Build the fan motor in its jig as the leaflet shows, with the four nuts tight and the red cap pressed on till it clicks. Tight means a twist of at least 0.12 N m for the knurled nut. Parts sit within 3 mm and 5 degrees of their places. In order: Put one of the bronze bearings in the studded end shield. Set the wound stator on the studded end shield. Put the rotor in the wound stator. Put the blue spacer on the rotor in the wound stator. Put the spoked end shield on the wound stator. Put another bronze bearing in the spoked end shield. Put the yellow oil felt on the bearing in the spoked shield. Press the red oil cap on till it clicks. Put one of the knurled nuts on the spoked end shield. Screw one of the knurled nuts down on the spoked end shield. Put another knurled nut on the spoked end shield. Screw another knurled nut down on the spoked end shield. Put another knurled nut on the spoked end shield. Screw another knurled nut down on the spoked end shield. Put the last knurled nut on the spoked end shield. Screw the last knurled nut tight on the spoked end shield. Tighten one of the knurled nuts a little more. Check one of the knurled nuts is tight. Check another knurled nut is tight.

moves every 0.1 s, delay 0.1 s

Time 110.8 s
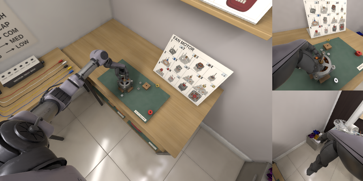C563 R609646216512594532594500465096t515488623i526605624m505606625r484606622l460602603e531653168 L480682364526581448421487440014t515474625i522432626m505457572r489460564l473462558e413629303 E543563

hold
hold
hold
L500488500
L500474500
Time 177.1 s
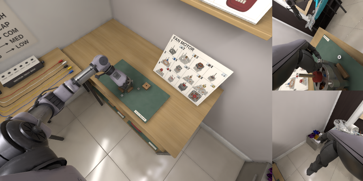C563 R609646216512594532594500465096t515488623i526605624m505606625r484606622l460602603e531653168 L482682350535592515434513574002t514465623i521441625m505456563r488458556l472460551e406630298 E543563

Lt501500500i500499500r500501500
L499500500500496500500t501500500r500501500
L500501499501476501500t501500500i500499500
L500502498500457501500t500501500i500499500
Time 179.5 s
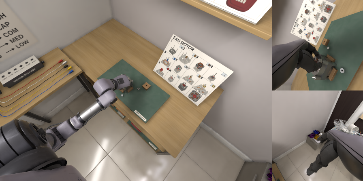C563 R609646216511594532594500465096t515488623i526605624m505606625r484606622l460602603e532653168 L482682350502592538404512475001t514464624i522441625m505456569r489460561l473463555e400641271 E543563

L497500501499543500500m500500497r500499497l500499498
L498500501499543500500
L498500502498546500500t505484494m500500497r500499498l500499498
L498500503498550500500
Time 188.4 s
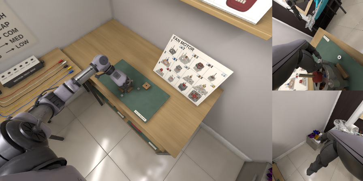C563 R609646216512594532594500465096t515488623i526605624m505606625r484606622l460602603e531653168 L482682350535593514435513575005t515467624i522440627m505455563r488457556l472460551e407630298 E543563

L500501499500481501500t500501500i500499499
L500502498500460501500t500502500i500498500
L500501497501453500500t500504500i500496500
L501500496501455499500t501506500
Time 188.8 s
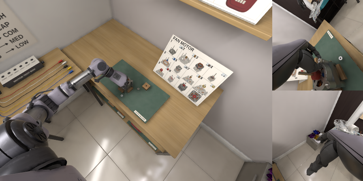C563 R609646216511594532594500465096t515488623i526605624m505606625r484606622l460602603e532653168 L482682350525593526411512544007t514468624i522437626m505455563r488457556l472460551e395629289 E543563

L503500497500457499500
L504499498501457499500t501502501m500501502r500501502l500501502
L504498499502457499500t500499501m500501506r500501505l500501504
L503499500502455500500m500502507r500501506l501502505
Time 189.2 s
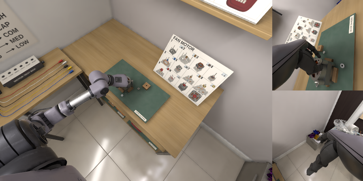C563 R609646216512594532594500465096t515488623i526605624m505606625r484606622l460602603e531653168 L482682350505593536403512481013t515473624i522435626m505456564r488458557l472461552e403643268 E543563

L503500501501451500500t500499500i500501500m500501507r500501506l500501505
L504500500501449500500m500500505r500501505l500501504
L503499501501447501500t501498500i500502500m500499504r500501504l500500503
L503499500501460502500t500495500i499505500
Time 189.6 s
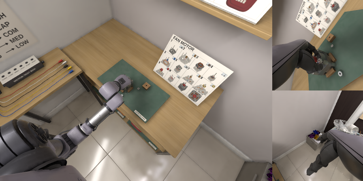C563 R609646216512594532594500465096t515488623i526605624m505606625r484606622l460602603e531653168 L482682350483593532433513427010t515472625i522435626m505457572r489459564l473462558e425652254 E543563

L502499500501483502500t501496499i500504499
L499500500501497501500t501490497i499511496m500500498r500500499l500500499
Lt502484495i499516494m500500497r500500497l500500497
L500500500500515500500t501482494i498518493m500500497
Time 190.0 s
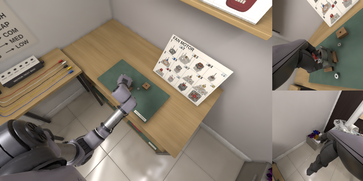C563 R609646216512594532594500465096t515488623i526605624m505606625r484606622l460602603e531653168 L482682350472593525462513408003t516466624i522440625m505456573r489460565l473462558e440654251 E543563

L499500499500536500500m500500497r500500497l500500498
L496499499500548500500t503482494m500500497r500500497l500500498
L496499500500550500500m500500497l500500498
L497499500500549500500t504485495i499516494m500500497r500500497l500500498
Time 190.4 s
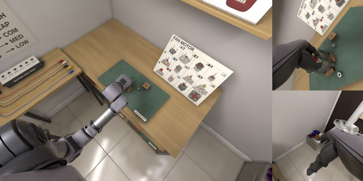C563 R609646215511594532594500465096t515488623i526605624m505606625r484606622l460602603e531653168 L482682350488593536420512441001t513465624i521442625m505456569r489460561l473462555e415649259 E543563

L497499500500545499500t504486495i499514494m500500497l500499498
L497500501499544499500t504487496i499513495m500500497r500499497l500499498
L497500501498543500500t504488496i499512495m500500497l500499498
L497500501499543500500t503489497i499512496r500499498l500499498
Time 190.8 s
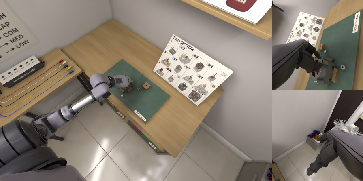C563 R609646216511594532594500465096t515488623i526605624m505606625r484606622l460602603e532653168 L482682350513592536401512504002t514465624i521441625m505456565r488459558l473461553e395634281 E543563

L497500502499545500500t503490497i499512496m500499498r500499499
L497500502498549500500r500499499l500499499
L499499502498543499500r500499499
L500499501499523499500t502493498i499512496r500499499
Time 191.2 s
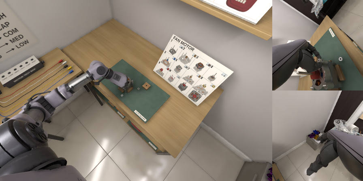C563 R609646216512594532594500465096t515488623i526605624m505606625r484606622l460602603e531653168 L482682350532593520426512566002t515465624i522440626m505455563r488458556l472460551e404630296 E543563

Lt501493498i499511496
Lt500495499i499508497
Lt501497499i500505498m500500501r500500501l500500501
Lt501498500i500504499m500500502r500501502l500501502
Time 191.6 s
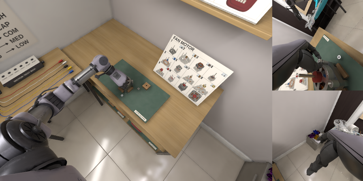C563 R609646216512594532594500465096t515488623i526605624m505606625r484606622l460602603e531653168 L482682350535593515434513574003t515466624i522440625m505455563r488457556l472460551e406630298 E543563

L500500500t501499499i500503499m500500501r500500501l500500501
L500500500500501500500t500499500i500501500m500500499r500500499l500500499
Lt499500500i500500499
Lt500501500i500499500
L500501500500489500500
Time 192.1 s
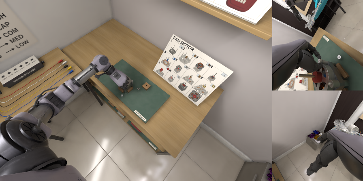C563 R609646216512594532594500465096t515488623i526605624m505606625r484606622l460602603e531653168 L482682350535593515435513575005t515467624i522439625m505455563r488458556l472460551e407630298 E543563

L501501499500468501500t500501500i500499500
L500501497500454501500t500504500i500497500
L501501496500452499500
L503500497501456498500t501505500
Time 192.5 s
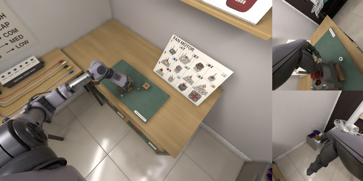C563 R609646216511594532594500465096t515488623i526605624m505606625r484606622l460602603e532653168 L482682350524593527410511543007t514468624i522437626m505455563r488458556l472460551e396629290 E543563

L503500497501456498500m500500501
L503498498501457499500t500501501m500501505r500501505l500501504
L503499500501455500500m500500506r500502507
L503499501502452500500t500499500m500500506r500502508l500501505
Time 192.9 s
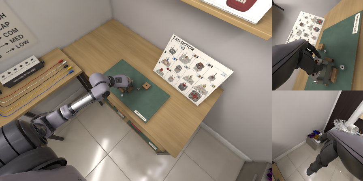C563 R609646216512594532594500465096t515488623i526605624m505606625r484606622l460602603e531653168 L482682350504593536403512479012t515473624i522435626m505456564r488458557l472461552e401641270 E543563

L503500500501451501500m500500506r500501505l500501505
L503500501501449501500m500501505r500500503
L503499501501453501500t500497500i500503500r500500502l500501503
L503498500501472501500t500496500i500505500m500500502
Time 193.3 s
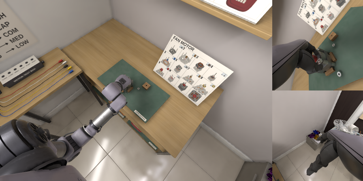C563 R609646216512594532594500465096t515488623i526605624m505606625r484606622l460602603e531653168 L482682350477593528449513415010t515472624i522436626m505457573r489460565l473462559e437653251 E543563

L501499500t500496500
L499500500501500501500t500499500
L499500500501508501500t500495499i499507498m500500499r500500499l500500499
L499500499500527501500t501490497i499511496m500500497r500500497l500500497
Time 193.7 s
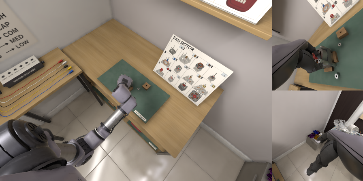C563 R609646216512594532594500465096t515488623i526605624m505606625r484606622l460602603e531653168 L482682350472593525461513409005t515468624i522440626m505456574r489460566l473463560e439654251 E543563

L497500499500544500500t501492498i500508497
L496500499500551499500t501491497i499508497m500500497r500500497l500500497
L497500500500549499500t501490497i499511496m500500497r500500497l500500498
L497499500499546500500t501488496i499514494m500500497l500500498
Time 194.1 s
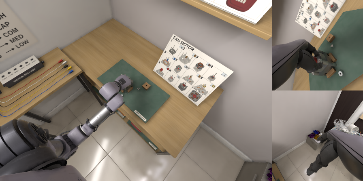C563 R609646216511594532594500465096t515488623i526605624m505606625r484606622l460602603e532653168 L482682350489592537419513443002t515466624i522441625m505456571r489460563l473463556e418650257 E543563

L497499500499545500500t502487496i499516494m500500497r500500497l500500498
L497500501499544499500t502485495i498517493m500500497l500499498
L497500502499543499500m500500497r500499497l500499498
L497500502499544500500t503485495m500500497l500499498
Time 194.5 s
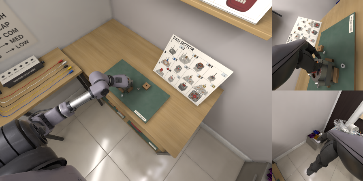C563 R609646216511594532594500465096t515488623i526605624m505606625r484606622l460602603e531653168 L482682350516592535402512514002t514465623i521442625m505456567r489460559l473462553e394632284 E543563

L497500503499547500500t504486495i499515493m500500497r500499498
L498499503498548500500
L499498502498532500500t504488496i499515494m500499498r500499499l500499499
L500499500499512500500t503487495i498517493
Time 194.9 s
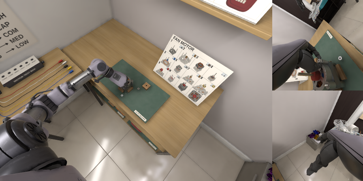C563 R609646216512594532594500465096t515488623i526605624m505606625r484606622l460602603e531653168 L482682350534592517431513571001t515465623i521441625m505456564r488459557l473461552e405630297 E543563

hold
hold
Lt503488496i499512495r500499500l500499500
L499499500500501500500t501496499i500504499r500499500
